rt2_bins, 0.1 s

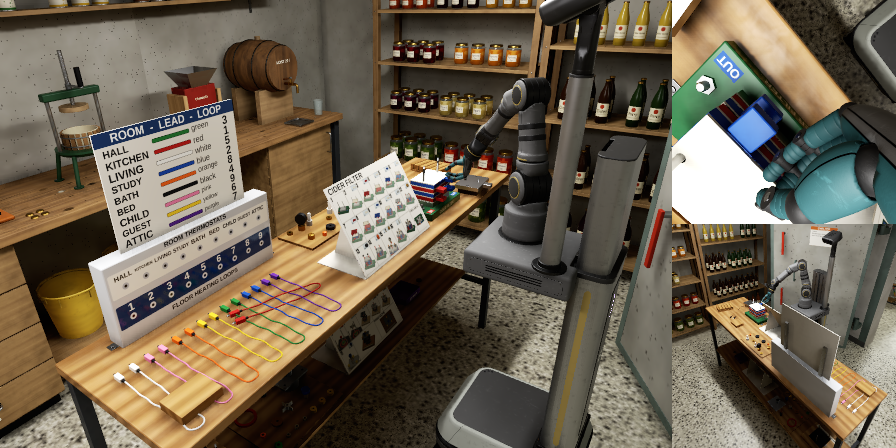R 424 -232 160, 94 0 -34, -34 -3 -94, 5, tips 13 30 104, 17 48 105, 3 48 105. Base. Camera -319 1436 823, 55 -71 -44, -80 -60 -4

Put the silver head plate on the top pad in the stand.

0 126 127 130 126 128 132 197 128 123 128 127 133 128 128 132 128 128 128 128
